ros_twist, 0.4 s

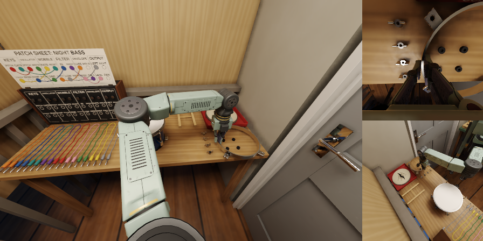R 608 -333 47, -1 -4 -100, -19 -98 4, 6. Head -16 39. Camera 239 -24 533, 75 -21 -63, -28 -96 0

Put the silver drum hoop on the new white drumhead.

twist: {linear: {x: 0.057, y: 0.163, z: 0.148}, angular: {x: -0.03, y: -0.01, z: 0.00}}
gripper: {position: 0.000}
head: {pan: 0.00, tilt: 0.00}
